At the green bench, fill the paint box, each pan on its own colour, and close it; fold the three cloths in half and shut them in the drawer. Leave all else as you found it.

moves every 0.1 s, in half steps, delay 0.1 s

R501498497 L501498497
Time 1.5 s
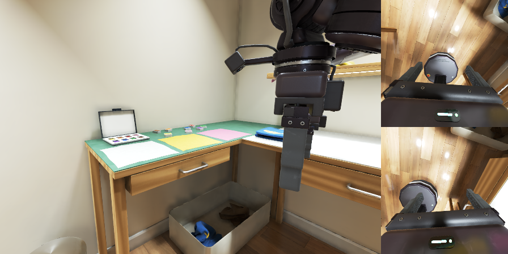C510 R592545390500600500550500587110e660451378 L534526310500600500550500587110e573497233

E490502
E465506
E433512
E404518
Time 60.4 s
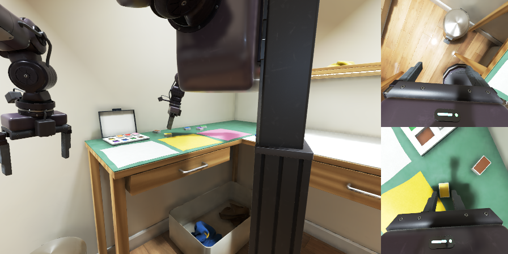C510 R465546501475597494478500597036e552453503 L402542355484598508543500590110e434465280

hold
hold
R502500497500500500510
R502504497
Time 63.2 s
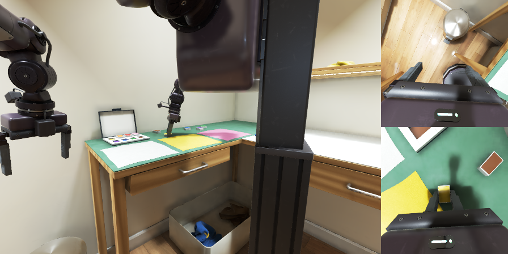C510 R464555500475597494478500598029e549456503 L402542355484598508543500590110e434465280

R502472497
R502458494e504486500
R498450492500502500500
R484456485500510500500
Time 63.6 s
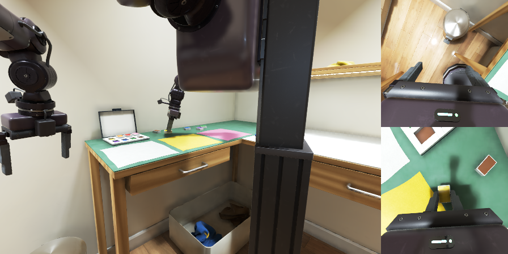C510 R464549500475597495478500598029e551454503 L402542355484598508543500590110e434465280

R463470479500518500500
R441484474500528500500
R429494469500534500500
R424498466500534500500
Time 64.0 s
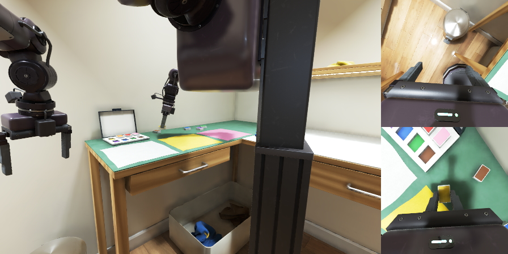C510 R454543495474597499495500600029e545453504 L402542355484598507543500590110e434465280

R426498467500534500500e411502495
R426496467500536500500e409500490
R425494469502536501500e409504483
R428498468502536501500e406504476
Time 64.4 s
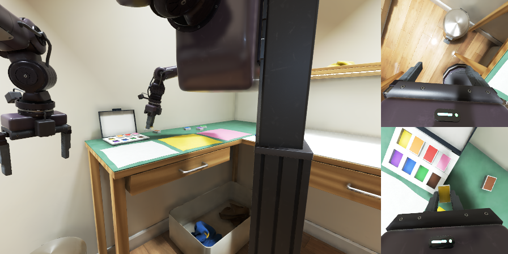C510 R437543488475597506522500598029e525454503 L402542355484598508543500590110e434465280

R426498467500536500500 Le498506503
R427496470500536500500e412508463
R425496469501536503500
R430502468500534500500
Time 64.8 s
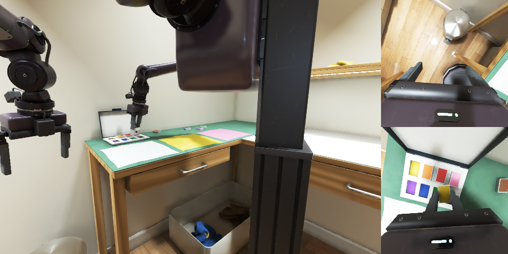C510 R420543481478597512548500588029e505454496 L401542355484598508543500590110e434465280

R429496469500534500500
R434500470500532500500
R437506472502526501500
R448516477501516503500
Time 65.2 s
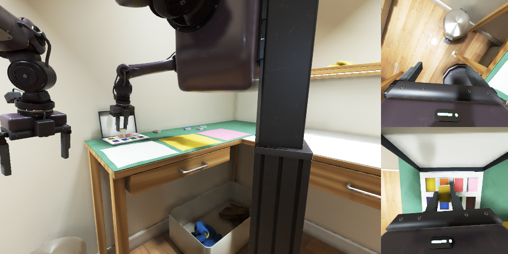C510 R404544475482597518569499573029e487457483 L402542354484598508543500590110e434465280

R459524483501508503500
R472522492
R481516493
R492508497
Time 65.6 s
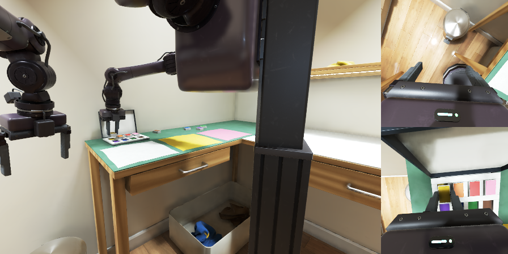C510 R395548471482597519573500569029e478460472 L402542354484598508543500590110e434465280

R501502498
hold
hold
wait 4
R505498503
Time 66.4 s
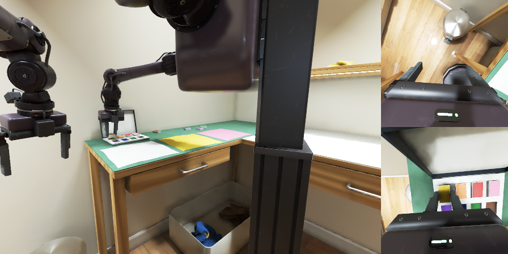C510 R394549471482596519573500569029e477461470 L402542354484598508543500590110e434465280

hold
R506498502
hold
hold
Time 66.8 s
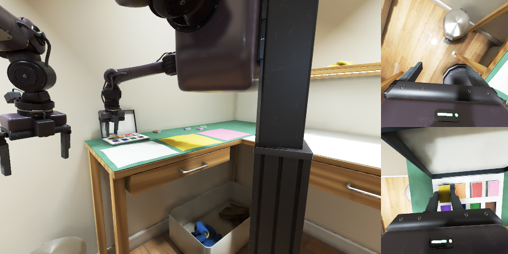C510 R395549471482596519572500569029e477461471 L402542354484598508543500590110e434465280

R503502499
R503508499498500499500
R503508499
R502506501
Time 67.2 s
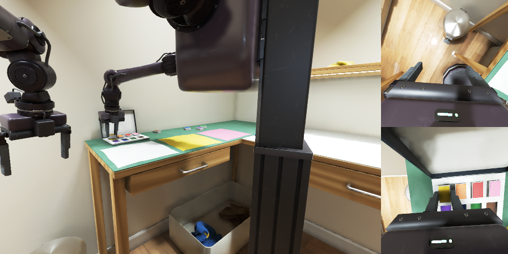C510 R395551471483597519573500569029e477462470 L402542354484598508543500590110e434465280

R503506499
R504506500
R504504500
R504504500
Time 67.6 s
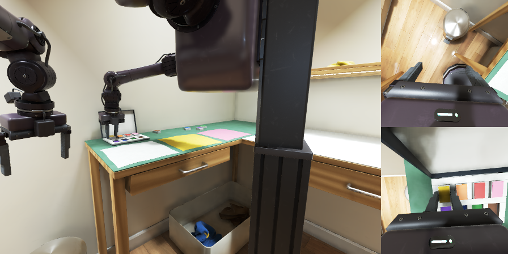C510 R394552471483597519573500569029e477463469 L402542354484598508543500590110e434465280

R503506499
R503506499
hold
R504500500
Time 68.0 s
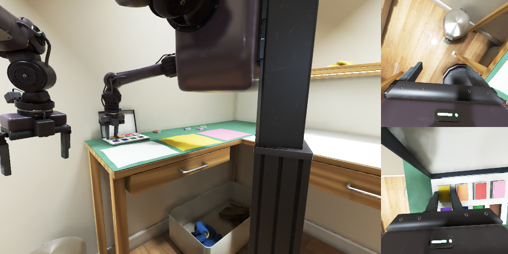C510 R394553471483597519573500569029e476464469 L402542354484598508543500590110e434465280

hold
hold
R504500500500500500510
R504500500500500500506
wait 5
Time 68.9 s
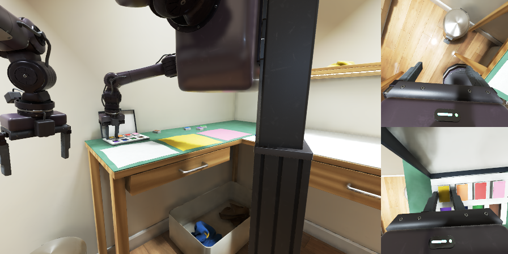C510 R394553471483597519573500569035e476464469 L402542354484598508543500590110e434465280

hold
R503486499
R504472500
R506458506e500476507
R515452514500498500500e508474517
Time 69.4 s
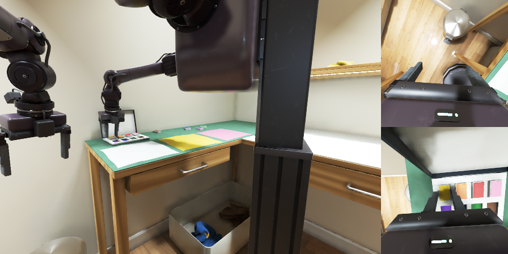C510 R395550471483597518572500569035e477462470 L401542354484598508543500590110e434465280

R535462531498496499500e527478539
R553480550498492499500
R566492561497490498500
R568494565497490498500
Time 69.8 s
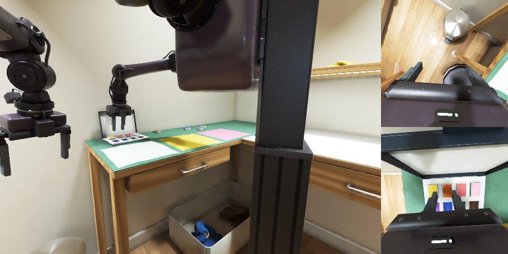C510 R403543479482597517569500572035e484457479 L402542354484598508543500590110e434465280

R570498566498490496500
R570498566498490496500
R570498566498488496500e562490540
R570498566498488496500e561488534
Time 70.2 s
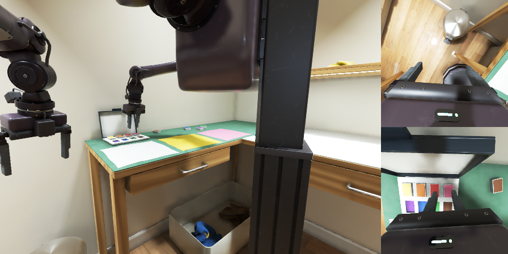C510 R418543494484598514563500577035e498456492 L402542355484598508543500590110e434465280

R568498565498490496500e558492528
R568500565498490496500e556496524
R567502566498490499500e555494521
R562504566498492499500
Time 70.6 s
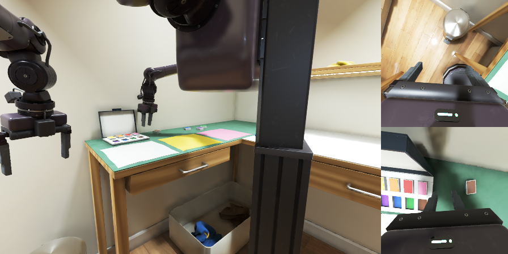C510 R433543508485598511556500583035e513454499 L402543355484598508543500590110e434465280

R550506560499494497500
R536514551
R522512540
R515508529500500500500
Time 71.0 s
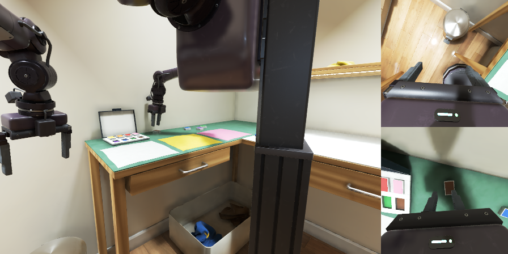C510 R442545521486599509553500585035e522454502 L402542355484598508543500590110e434465280

R508504514
hold
hold
hold
hold
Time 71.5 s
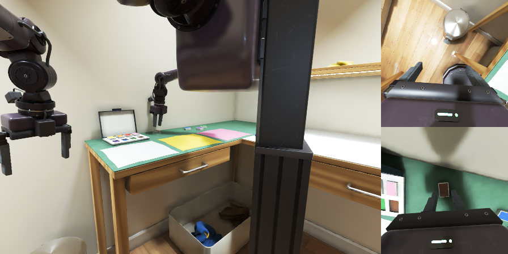C510 R443546524486599509553500585035e522455502 L402542355484598508543500590110e434465280

hold
R500498496
hold
hold
hold
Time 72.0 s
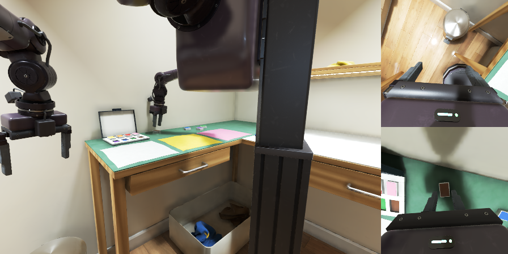C510 R443546524486599509553500585035e522455502 L402542355484598508543500590110e434465280

R501504498500500500511
R500510500
R500518500
R500522500
R500524500
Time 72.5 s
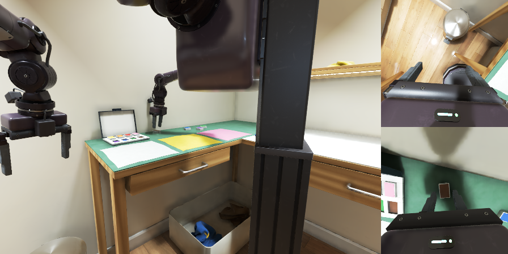C510 R443549524486599509553500585046e521456502 L402542355484598508543500590110e434465280

R503524499
R501520498
R501514498
hold
